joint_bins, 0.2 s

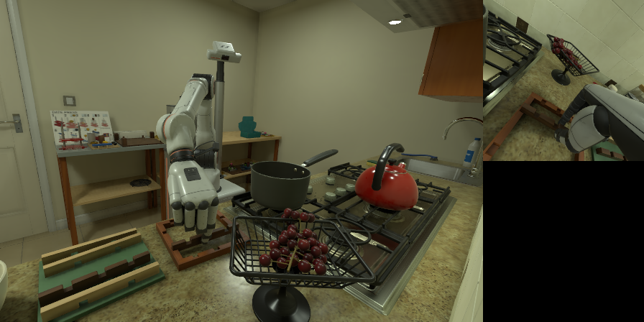R joints 42 13 102 22 44 -64, 576 -337 950, 2 3 -100, 98 -19 1, 0, tips 22 51 176, 23 78 178, 9 64 89, -15 61 79, -31 60 72. Torso joints 417. Base. Camera 1023 -616 1296, -72 64 -26, 65 75 6

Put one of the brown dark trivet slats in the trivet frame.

127 128 130 126 125 130 0 128 128 128 128 128 128 128 128 128 128 128 128 128 128 128 128 128 128 128
